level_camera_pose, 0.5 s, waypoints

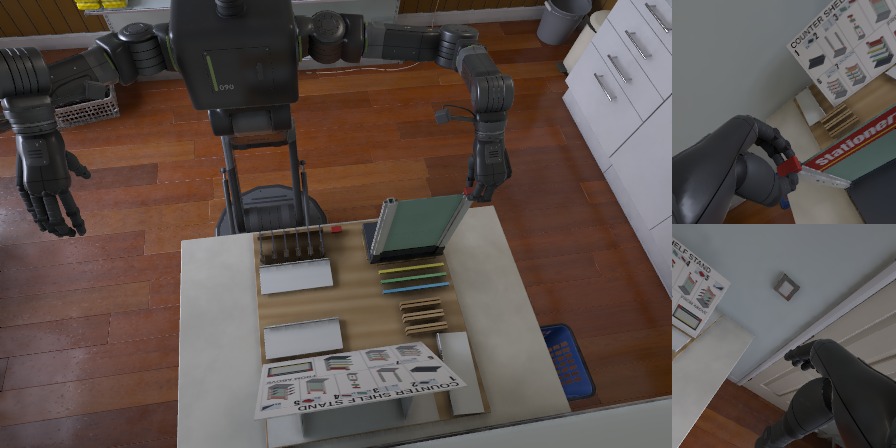R -422 664 400, 0 100 0, 15 0 -99, 96, tips 15 -12 123, 21 106 124, 4 106 125, -13 107 122, -28 104 102. L 349 812 542, 4 100 4, -16 -3 99, 14, tips 16 -32 124, 24 -61 125, 5 -61 125, -10 -43 56, -22 -42 51. Base. Camera 1981, 4 88 48, 100 -4 0
R395666350500600500515500401096t500500500i500500500m500500500r500500500l500500500 L587703386504600504484497599014t500500500i500500500m500500500r500500500l500500500 B500500500

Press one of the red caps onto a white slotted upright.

R394666350500600500515500401096 L587706386505600505484496599000t503472488i497515495m500515493
